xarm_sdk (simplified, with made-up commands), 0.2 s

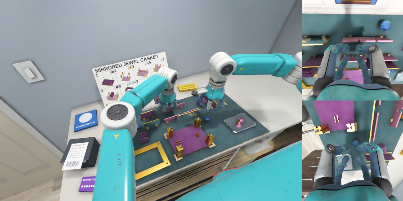R 425 -165 141, 0 0 -100, 64 -77 0, 31, tips 0 -22 123, 23 0 123, 0 22 123, -22 0 123. L 560 -19 74, 9 -5 -99, 70 -71 10, 26, tips 0 20 123, 19 0 123, 0 -19 123, -19 0 123. Base. Camera 93 191 611, 71 -19 -68, -33 -94 -9
right.set_servo_cartesian([424.8, -164.7, 141.4, 179.9, -0.2, 39.7])
right.set_gripper_position(210)
right.move_thumb(0.0, -22.2, 122.8)
right.move_index(22.9, 0.0, 122.7)
right.move_middle(0.0, 22.3, 123.1)
right.move_ring(-22.3, 0.0, 122.8)
left.set_servo_cartesian([559.6, -19.4, 74.4, 174.1, -1.8, 44.7])
left.set_gripper_position(173)
left.move_thumb(0.0, 19.7, 123.1)
left.move_index(19.0, 0.0, 122.9)
left.move_middle(0.0, -19.4, 122.8)
left.move_ring(-19.3, 0.0, 123.1)
base.move(0.0, 0.0, 0.0)

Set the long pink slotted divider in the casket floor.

right.set_servo_cartesian([425.4, -197.9, 143.7, 180.2, 0.1, 15.1])
right.set_gripper_position(207)
right.move_thumb(0.0, -22.1, 122.7)
right.move_index(23.0, 0.0, 122.6)
right.move_middle(0.0, 21.6, 123.1)
right.move_ring(-21.7, 0.0, 122.8)
left.set_servo_cartesian([559.8, -19.0, 74.4, 174.0, -1.8, 44.8])
left.set_gripper_position(172)
left.move_thumb(0.0, 19.3, 123.4)
left.move_index(19.3, 0.0, 123.1)
left.move_middle(0.0, -19.7, 122.9)
left.move_ring(-19.5, 0.0, 123.0)
base.move(0.2, 0.0, 0.0)
